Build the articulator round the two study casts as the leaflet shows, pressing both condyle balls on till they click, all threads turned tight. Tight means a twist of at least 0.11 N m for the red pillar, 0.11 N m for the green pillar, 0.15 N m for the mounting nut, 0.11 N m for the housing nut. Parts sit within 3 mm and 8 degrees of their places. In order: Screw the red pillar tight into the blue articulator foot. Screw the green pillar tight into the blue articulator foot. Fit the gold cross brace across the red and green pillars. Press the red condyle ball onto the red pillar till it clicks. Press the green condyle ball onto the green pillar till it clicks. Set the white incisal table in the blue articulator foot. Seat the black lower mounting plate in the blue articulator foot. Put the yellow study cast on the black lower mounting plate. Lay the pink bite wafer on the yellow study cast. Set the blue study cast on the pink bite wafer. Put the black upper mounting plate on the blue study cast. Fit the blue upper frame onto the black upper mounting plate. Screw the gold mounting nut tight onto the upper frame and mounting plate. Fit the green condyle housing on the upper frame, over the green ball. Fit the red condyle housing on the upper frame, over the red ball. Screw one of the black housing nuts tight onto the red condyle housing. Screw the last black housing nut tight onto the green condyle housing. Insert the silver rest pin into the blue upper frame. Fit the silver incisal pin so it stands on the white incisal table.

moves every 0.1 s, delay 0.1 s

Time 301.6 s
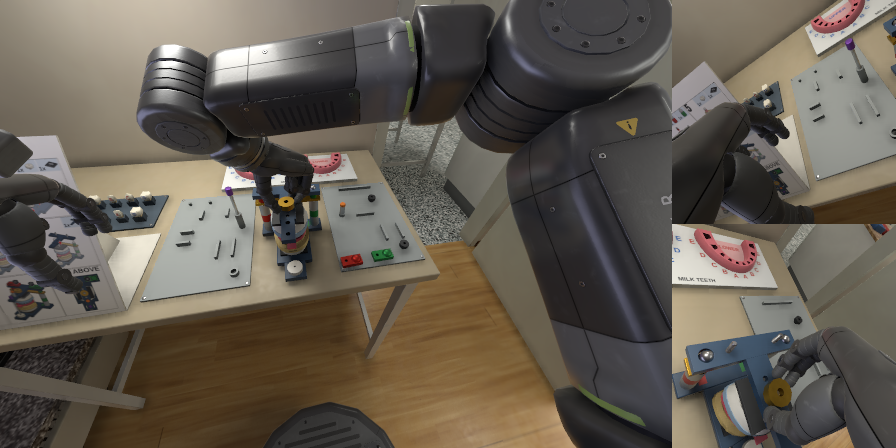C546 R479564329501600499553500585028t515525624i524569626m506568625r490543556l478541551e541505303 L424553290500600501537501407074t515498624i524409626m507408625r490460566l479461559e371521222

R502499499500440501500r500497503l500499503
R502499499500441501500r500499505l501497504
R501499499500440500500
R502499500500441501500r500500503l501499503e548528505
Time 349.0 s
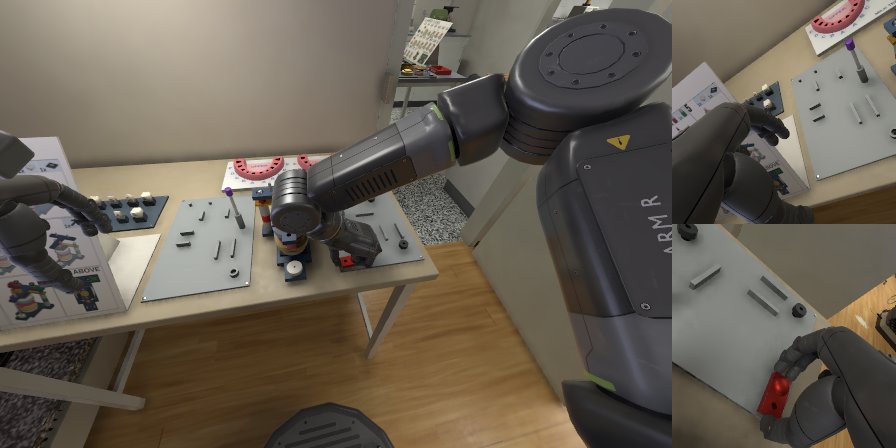C546 R512596321500600500597500526044t515517625i524576626m506576626r490541566l479539559e554510307 L424554291500600501537501407074t515498624i524409626m507408625r490460566l479461559e371521222

Rt500507499i499497500m500497499r500500499
Rt501514498i499495499m500494498r500500497l500500497
Rt501519496i499492498m500492497
Rr500500497l501500497
Rt501519496i499490498m499490497r500500497l501501498
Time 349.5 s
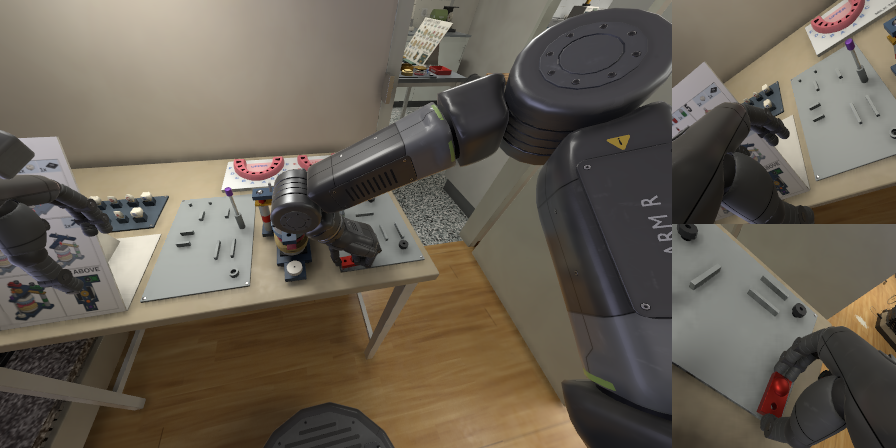C546 R512596321500600500597500526041t515518624i524574625m507574625r490541564l479539557e554510307 L424554291500600501537501407074t515498624i524409626m507408625r490460566l479461559e371521222

Rl501501498
Rr500500497l500500498
Rr500500497l500500498
R501498499
R501491499r500501497l500501498
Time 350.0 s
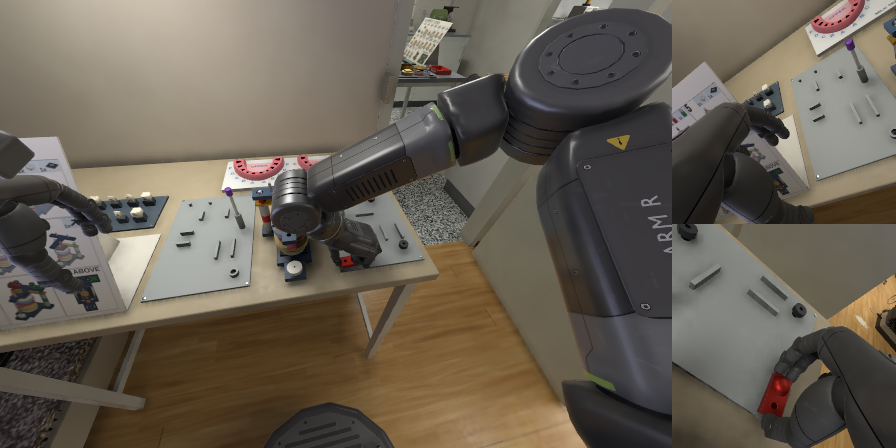C546 R512596321500600500597500526041t515518624i524574625m506574625r491541559l479540554e554510307 L424554291500600501537501407074t515498624i524409626m507408625r490460566l479461559e371521222

R501482500
R501472500500499501500
R501467499500497501500r499501498l500501499e508481489
R501470499500490500500
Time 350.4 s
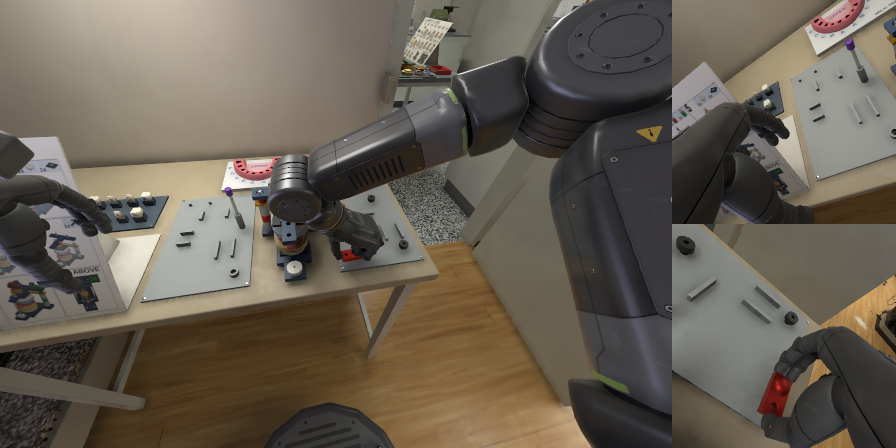C546 R512589321500600500596500527041t515518624i524574625m506574625r491541557l479541552e556507306 L424554290500600501537501407074t515498624i524409626m507408625r490460566l479461559e371521221

R501477499500484500500
R501482499500481500500
R501483500500480500500
R501483500500480500500
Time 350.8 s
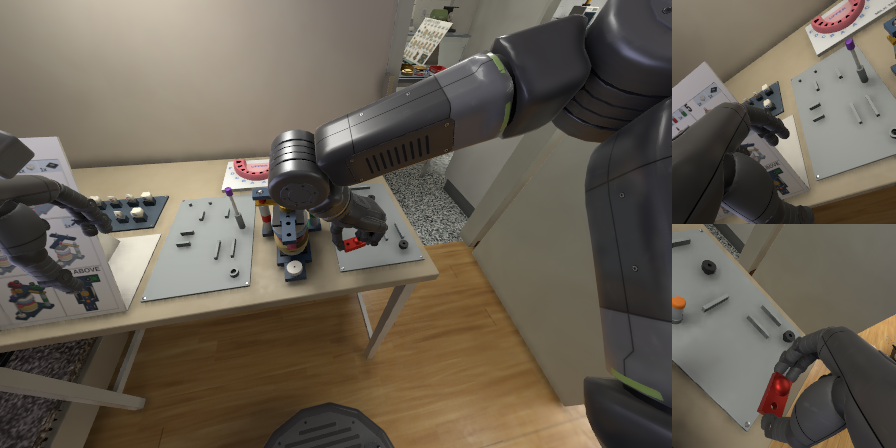C546 R512581321500600500590500543041t515518624i524574625m506574625r490542556l478542551e560501302 L424554291500600501537501407074t515498624i524409626m507408625r490460566l479461559e371521222

R501482499500480500500
R501482499500480500500
R500483500500480500500
R499483501500480500500e515493492
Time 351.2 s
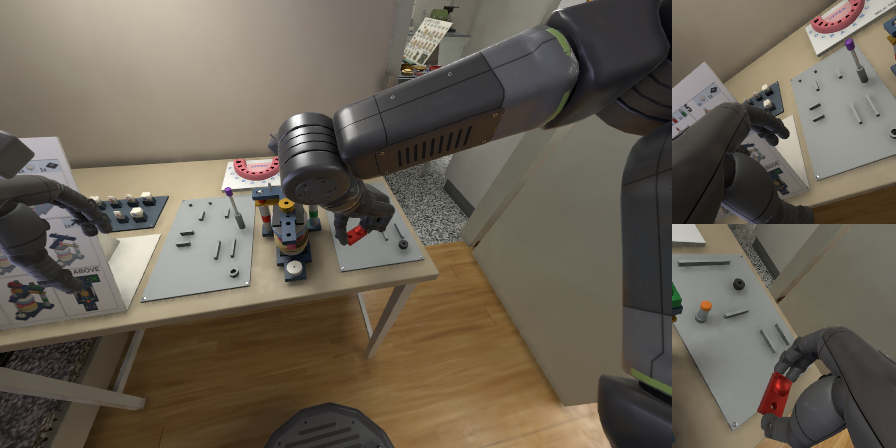C546 R512573322500600500572500569041t515518624i524574625m506574625r490542556l478542551e566498299 L424554291500600501537501407074t515498624i524409626m507408625r490460566l479461559e371521222

R497483501500480500500
R496483501501480500500
R494485502501480500500
R493486504500480500500
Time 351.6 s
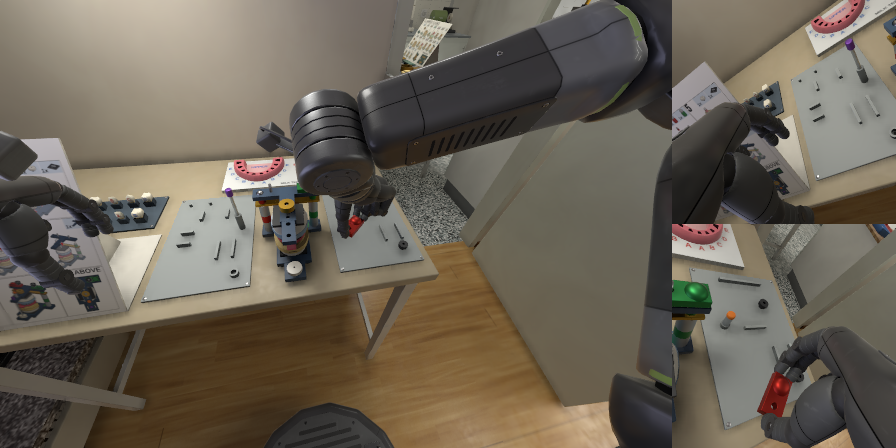C546 R510568322500600500551500586041t515518624i524574625m506574625r490542556l478542551e572496297 L424554291500600501537501407074t515498624i524409626m507408625r490460566l479461559e370521222

R491488504500480501500
R490489504500480501500
R489491505500480501500e509503499
R487492505500480500500e507503500
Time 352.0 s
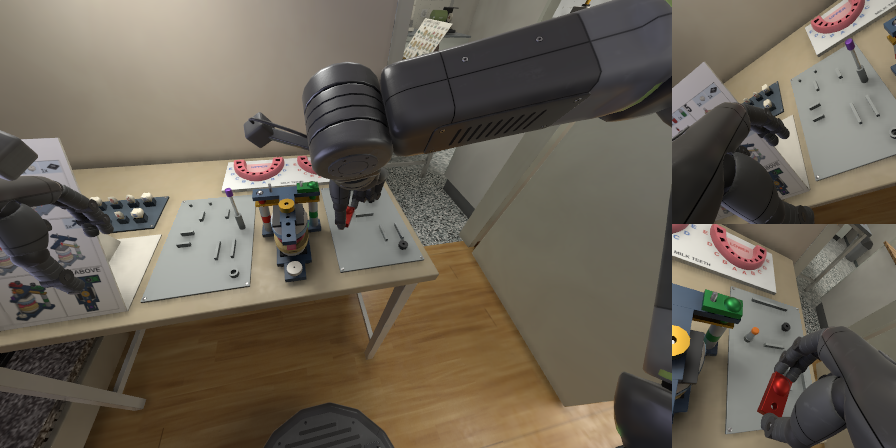C546 R506563324500600500526500597041t515518624i524574625m506574625r490542556l478542551e577497296 L424554291500600500537500407074t515498624i524409626m507408625r490460566l479461559e370521222

R487493506500480500500e506504501
R487494506500480500500
R487495506501480501500
R486496506501480501500
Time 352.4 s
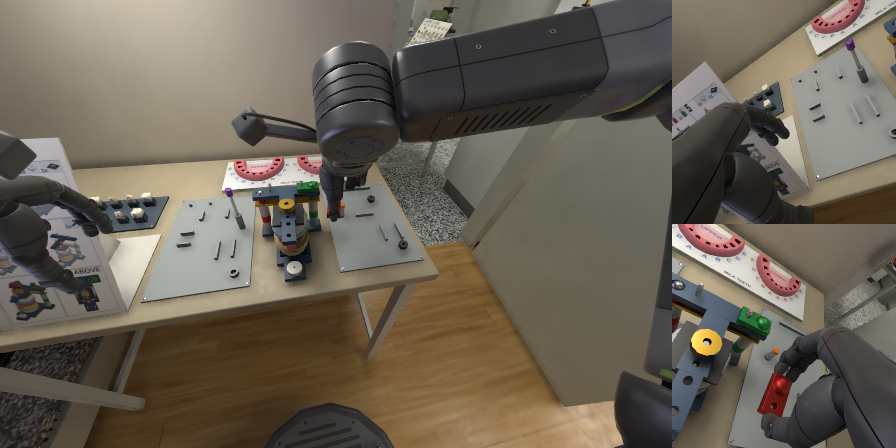C546 R501561327500600500498500600041t515518624i524574625m506574625r490542556l478542551e579499297 L424554291500600501537501407074t515498624i524409626m507408625r490460566l479461559e370521222

R486496506500480501500
R487495506500480501500
R487495506500480500500
R487495506500480500500e502507504
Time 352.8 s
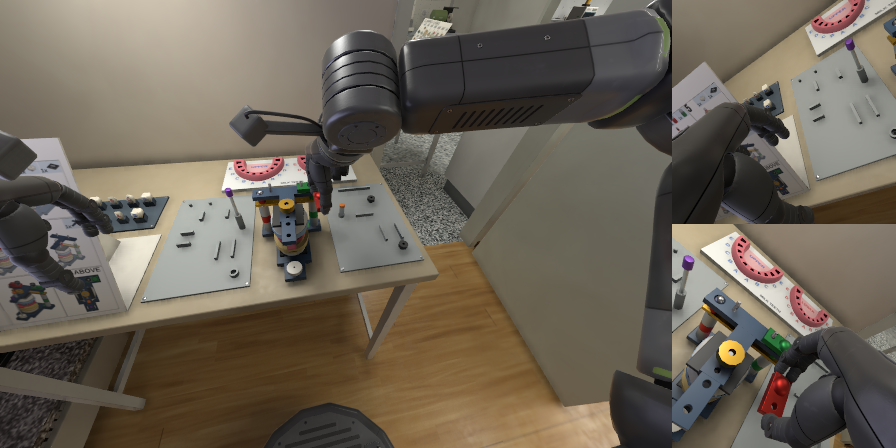C546 R495560329500600500470500596041t515518624i524574625m506574625r490542556l478542551e581503299 L424554291500600501537501407074t515498624i524409626m507408625r490460566l479461559e370521222

R486495506500480501500t500518497r500501500
R486495506500480501500
R487495506500480501500
R487495506500480500500
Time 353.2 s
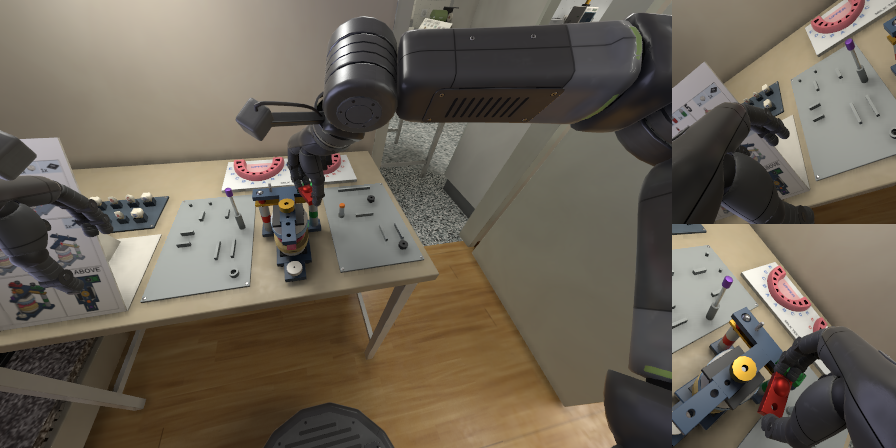C546 R489558332500600500446500584041t514518624i524574625m506574625r490543556l478542551e582506301 L424554291500600501537501407074t515498624i524409626m507408625r490460566l479461559e370521222

R487496506500480500500
R486495505501480501500
R486496505500480501500e493511508
R486495506500479501500e491510508
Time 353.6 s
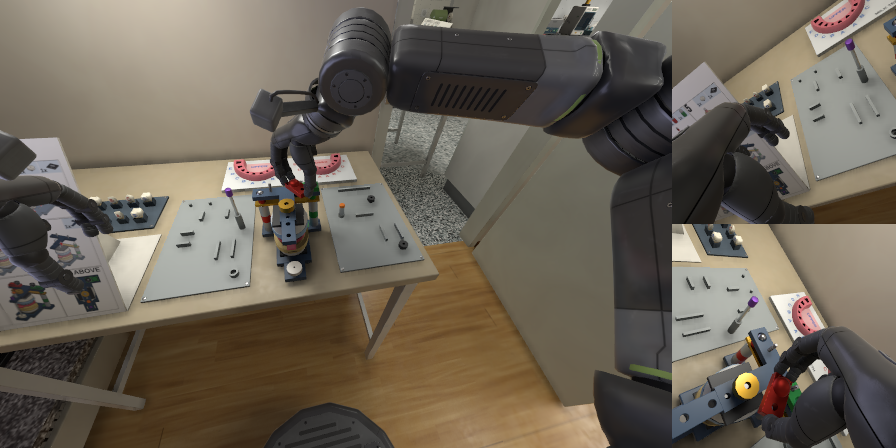C546 R483556334500600500425500566041t514518624i524573625m506574625r490543556l478542551e580511304 L424554291500600501537501407074t515498624i524409626m507408625r490460566l479461559e370521221

R487495506500480500500
R487495506501480501500
R486496506500480500500
R486496506500479500500
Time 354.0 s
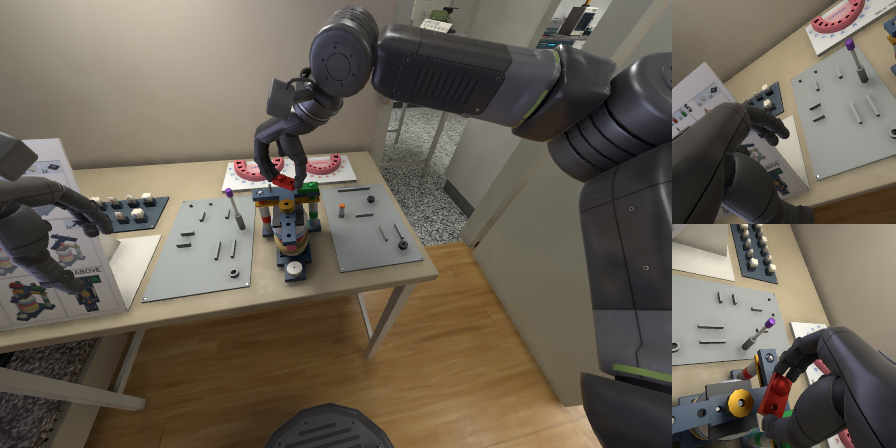C546 R477555337500600500410500543041t514518624i524573625m506574625r490543556l478542551e576515307 L424554291500600501537501407074t515498624i524409626m507408625r490460566l479461559e370521222

R487495506500480500500
R487496506500480501500
R487496506500480501500t502519496i499492499m500491498
R486498505500480501500
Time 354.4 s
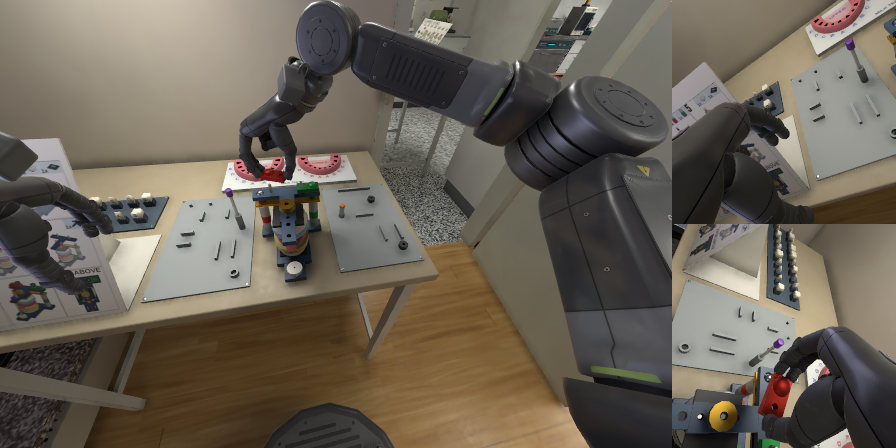C546 R471554340500600499401500517041t514518624i524573625m506574625r490543556l478542551e568521311 L424554291500600501537501407074t515498624i524409626m507408625r490460566l479461559e370521221

R486498506501480500500e470508505
R487502505501479500500e469508504
R490506504501481500500e471509504
R494511503500487500500e482509502
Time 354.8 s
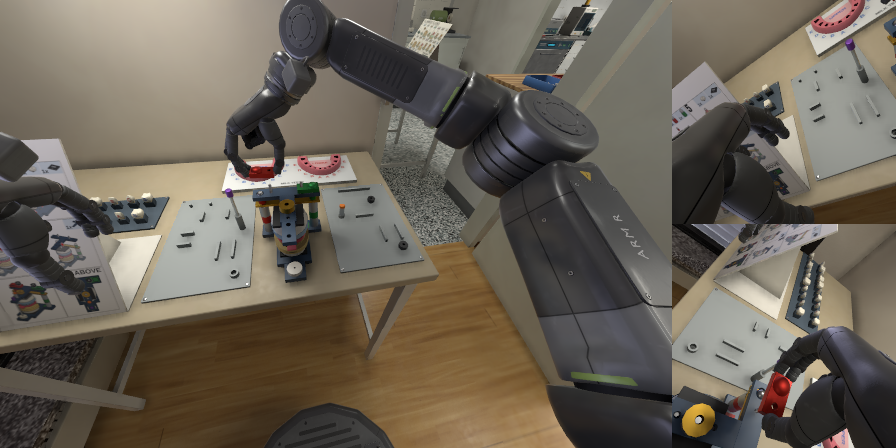C546 R466554342500600500400500492041t514518624i523574625m506574626r490543556l478542551e557525313 L424554291500600501537501407074t515498624i524409626m507408625r490460566l479461559e371521221

R498512501500494500500e492508502
R501508500
hold
hold
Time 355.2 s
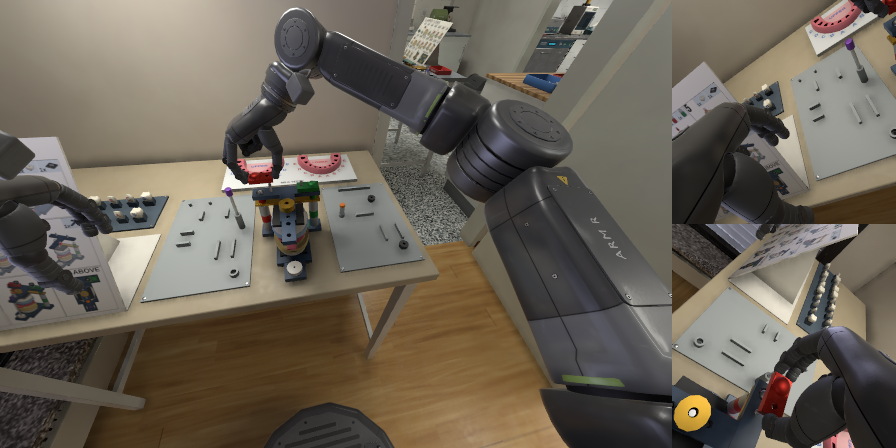C546 R464558343500600499402500480041t514518624i523574626m506574626r490543556l478542551e553528314 L424554290500600500537500407074t515498624i524409626m507408625r490460566l479461559e371521221

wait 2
R502500499
R502502499499500501500
R502504499
R501505499
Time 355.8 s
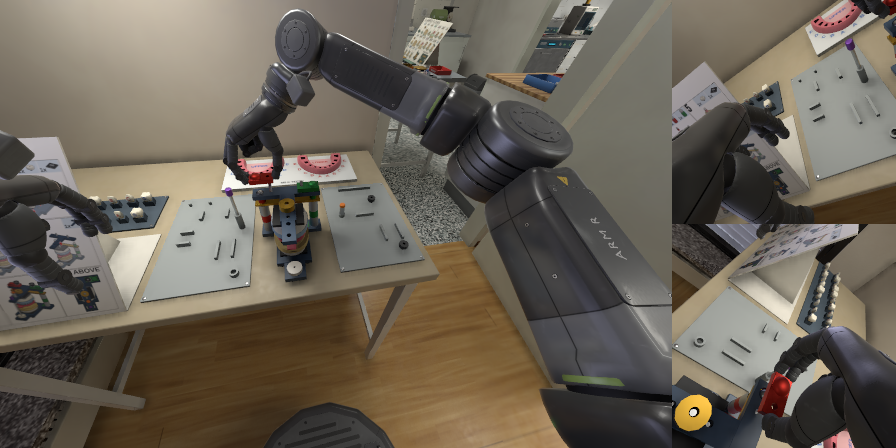C546 R465559343500600499402500480041t514518624i523574626m506574626r490543556l478542551e553528314 L424554290500600501537501407074t515498624i524409626m507408625r490460566l479461559e371521221

R501505499
R502505499
R502505499
R502505500
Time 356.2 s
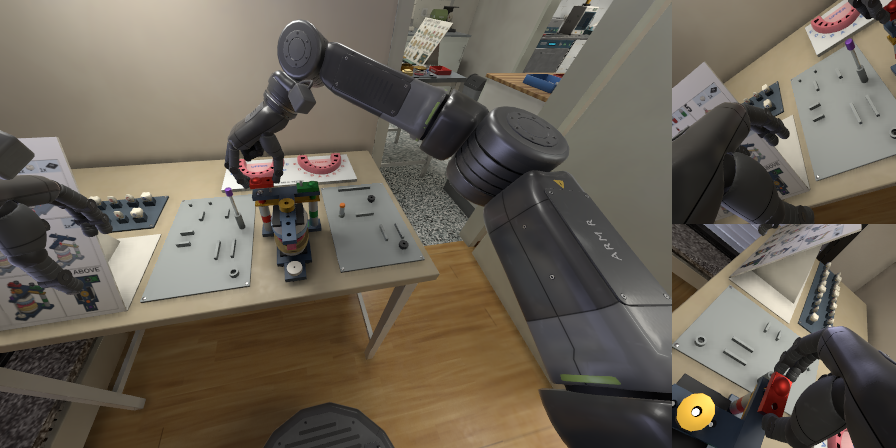C546 R464561343499600499402499480041t514518624i523574626m506574626r490543556l478542551e554530314 L424554290500600501537501407074t515498624i524409626m507408625r490460566l479461559e371521221

R501505500
R501505499
R501506499t503518496i500490498
R501506499
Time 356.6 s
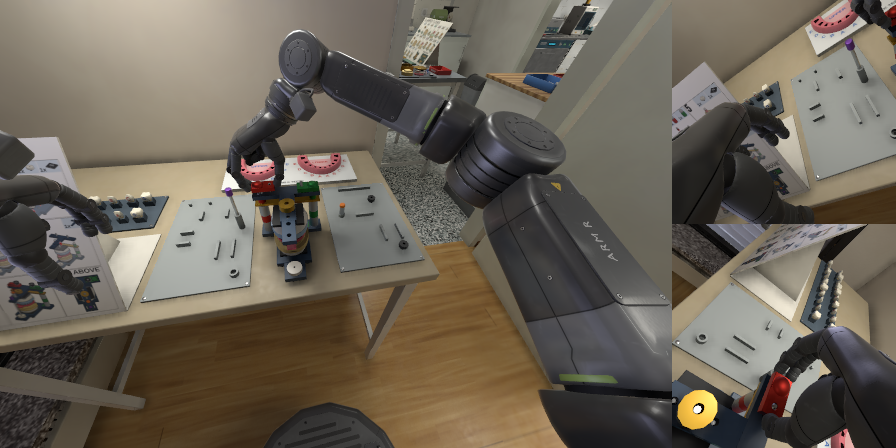C546 R465564343499600499402499480041t514518624i523574626m506574626r490543556l478542551e554531315 L424554290500600501537501407074t515498624i524409626m507408625r490460566l479461559e371521221

R501504499
hold
hold
hold
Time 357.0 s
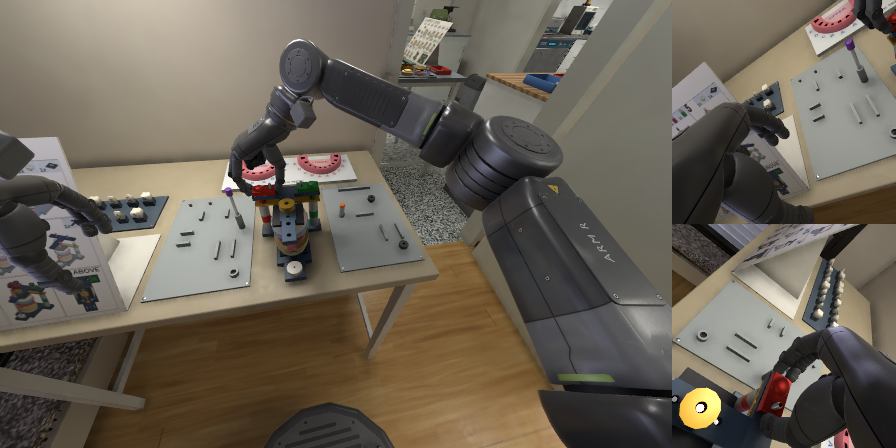C546 R465566343499600499402499480041t515518624i524574625m506574626r490543556l478542551e555533315 L424554290500600501537501407074t515498624i524409626m507408625r490460566l479461559e371521221

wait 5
Rt501517497i499492499m500492498
Rt500507499i499496499m500496499
Rt500499500i500501500m500501500
Rt500499500
Rt500499500i500502500m500502500
Rt500498500i500502500m500502500
Rt500497500i500504500m500504500
Rt500495500i500506500m500506500r500499502l501498502
Rt500497500r500498506l500499503
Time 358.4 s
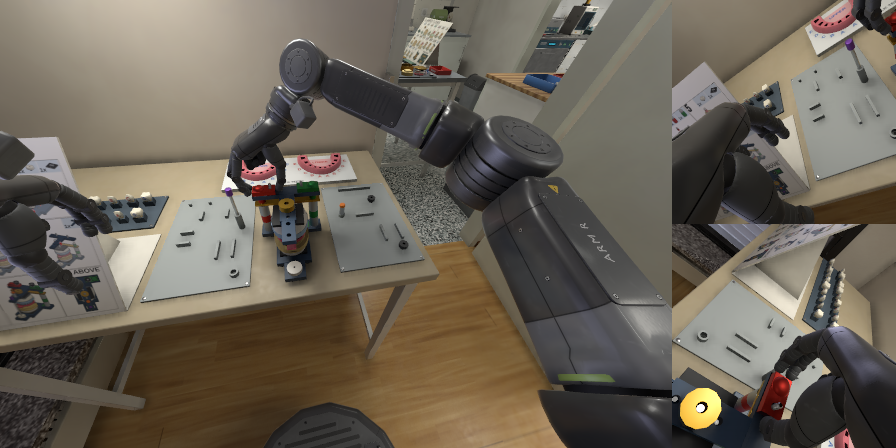C546 R465566343499600499402499480048t515514624i524577625m507577626r490543556l478542551e555532315 L424554290500600501537501407074t515498624i524409626m507408625r490460566l479461559e371521221

Rr500499504l501498506
Rr500499503
Rr500500502l500500503
Rl500500502
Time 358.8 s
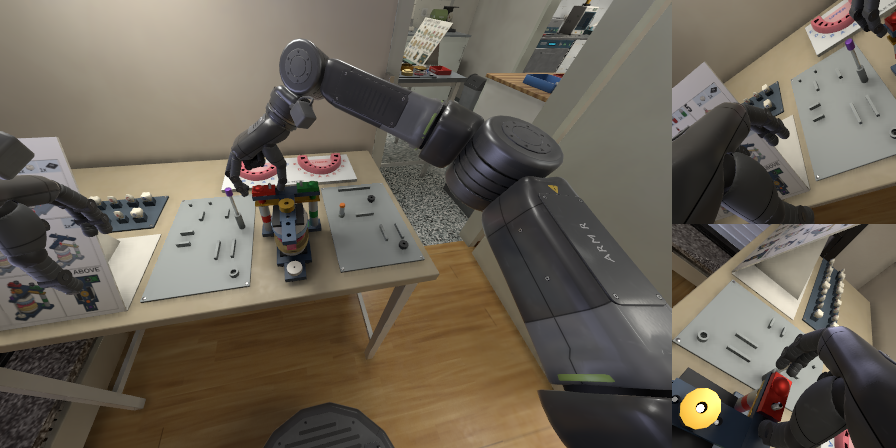C546 R465566343499600499402499480055t515511624i524582625m507582626r490541561l479540557e555532315 L424554290500600501537501407074t515498624i524409626m507408625r490460566l479461559e371521221

Rr500500502l500500502
Rr500500502
Rr500500502
Rr500500502
R502496499
R502487499r500499501
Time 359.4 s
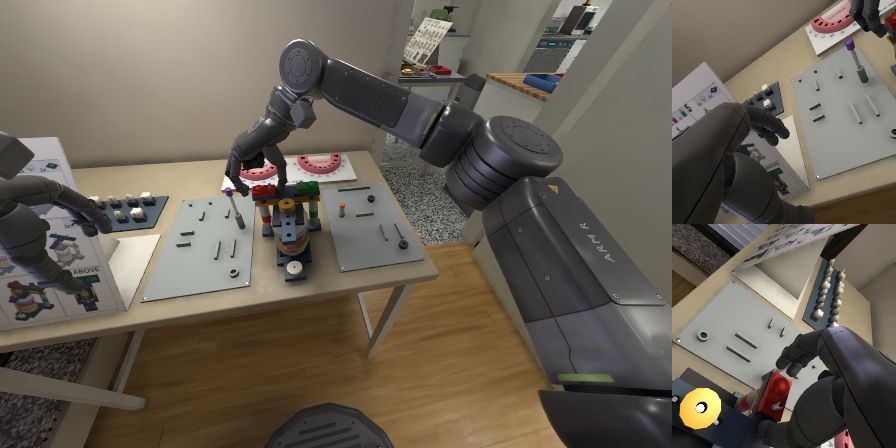C546 R465566343499600499402499480056t515511624i524582625m507582626r490541565l479540559e555532315 L424554290500600501537501407074t515498624i524409626m507408625r490460566l479461559e371521221

R502476499t500504500i500496500m500496500
R503465499t500510500i500490500m500490500
R511464498t500503500i500499500m500498499e502481495
R528475496t500508500i499497500m500497499r500500499l500500499e521487497
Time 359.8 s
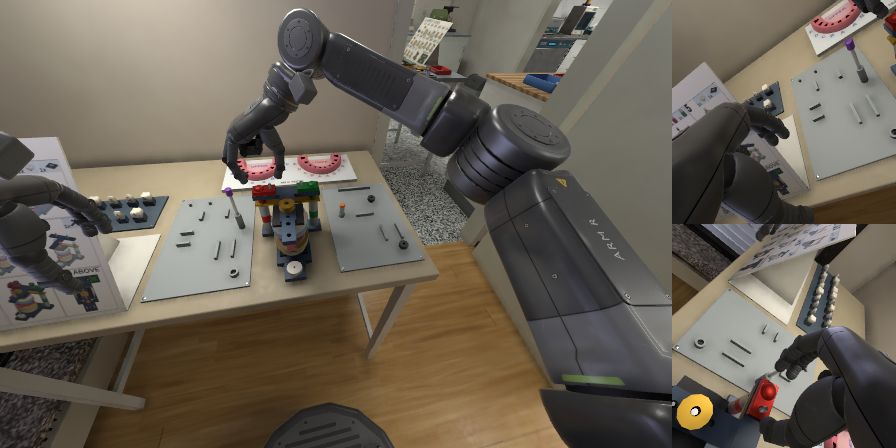C546 R465556343499600499402499480044t515517624i524576625m507576626r490540566l479540559e554529314 L424554290500600501537501407074t515498624i524409626m507408625r490460566l479461559e371521221

R545492494t500501500i500497500m500496500r500500501l500499500e541497498
R554510493t500504500i500495500m500495500e552510498
R555519492500499500500t500503500i500495500m500495500r500500501e554515495
R553523492t500505499m500499499r500500499e551518492
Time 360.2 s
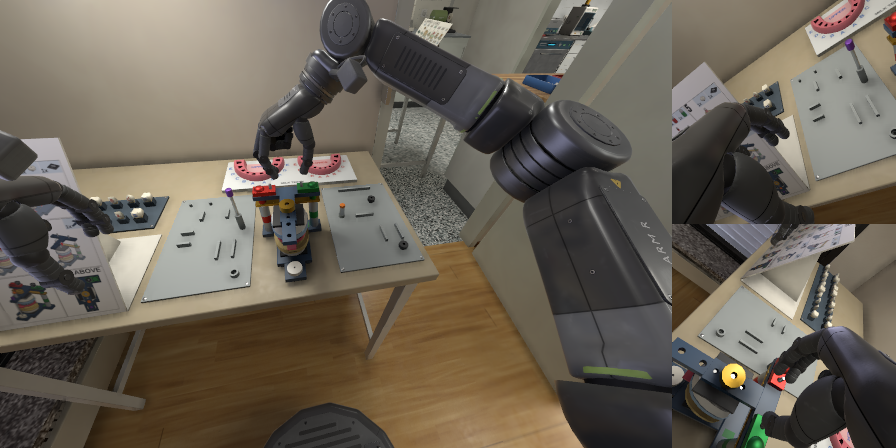C546 R482555341499600499402499480037t515520624i524573625m507572625r490540566l478539559e568527313 L424554291500600501537501407074t515498624i524409626m507408625r490460566l479461559e371521222

R552523492t500499500i500499500m500499500r500501500e550517488
R553523492t500501500i500499500m500499500e547517486
R554524492t501507499i500496499m500496499r500500499l501501499e547517482
R553523493t501500500i500499500m500501500r500499500l501500500
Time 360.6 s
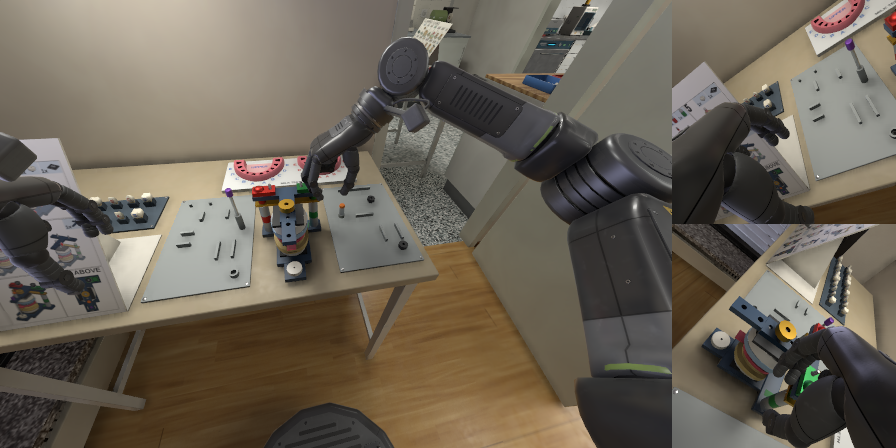C546 R502565338499600499402499480033t515522624i524571625m507571625r490541566l478539559e588534309 L424554291500600501537500407074t515498624i524409626m507408625r490460566l479461559e370521221

R554524492t500499500m500500501
R553523492500499499500t499497501r500500501l500500501
R552523492i500501500
R550522493e533510472
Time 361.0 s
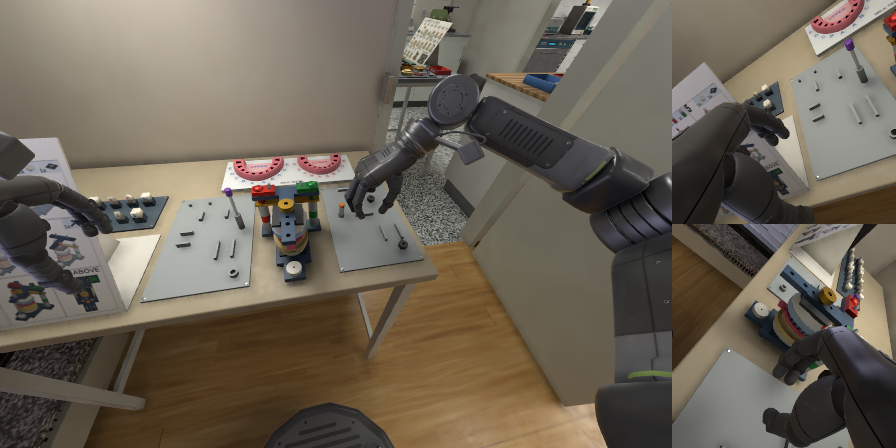C546 R523574336499600500402499479032t515523624i524570625m507570626r490540566l479539559e605541300 L424554291500600501537501407074t515498624i524409626m507408625r490460566l479461559e370521221

R547523493
R539523494
R529523495
R516522497
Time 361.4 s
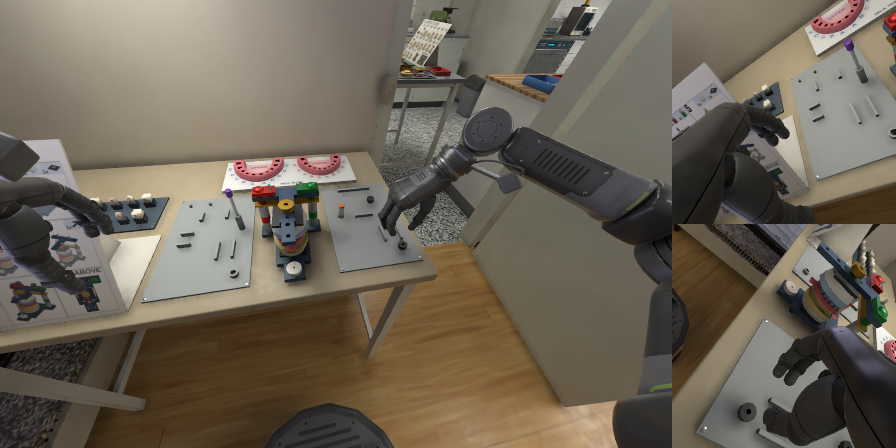C546 R539583334500600500402499479032t515523625i524570625m507570626r490540567l479539560e617546290 L424554291500600501537501407074t515498624i524409626m507408625r490460566l479461559e370521222

R507518499
R501510499
hold
R500499499
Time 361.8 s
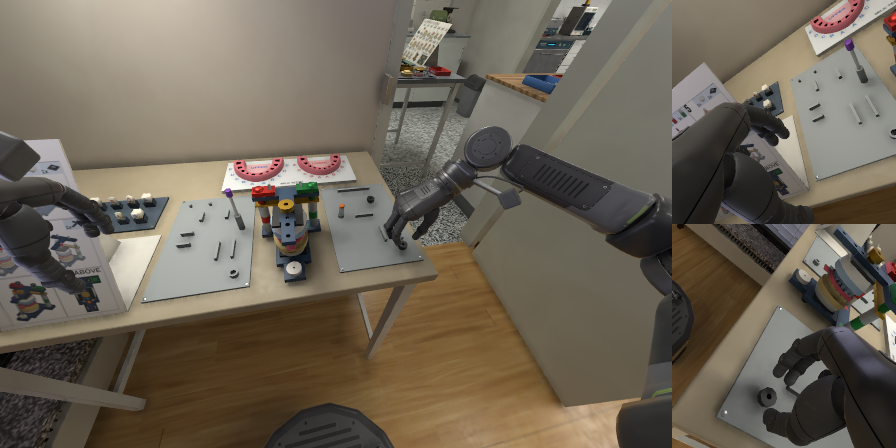C546 R543590333500600499402500479032t515523625i524570625m507570626r490540567l479539560e619548287 L424554291500600500537500407074t515498624i524409626m507408625r490460566l479461559e370521222

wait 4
R499498499
hold
hold
hold
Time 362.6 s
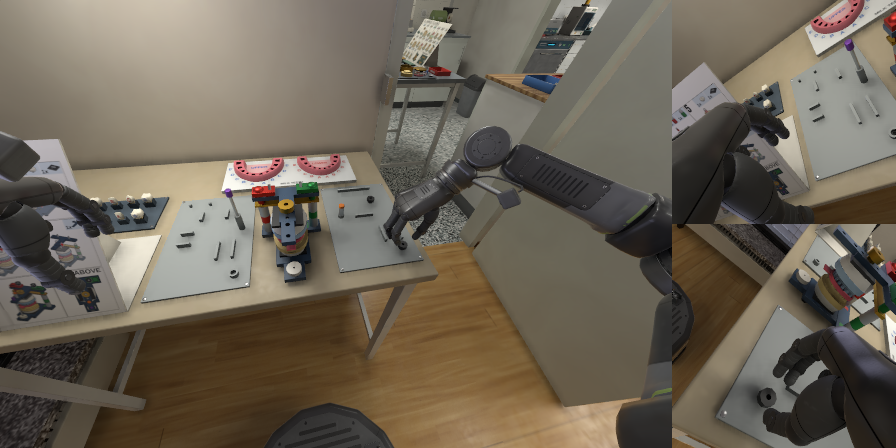C546 R543590334500600499402500479032t515523625i524570625m507570626r490540567l479539560e619548287 L424554291500600500537501407074t515498624i524409626m507408625r490460566l479461559e370521222

R499506499
R499513499501500500500
R499515499
R500512499
R500507499
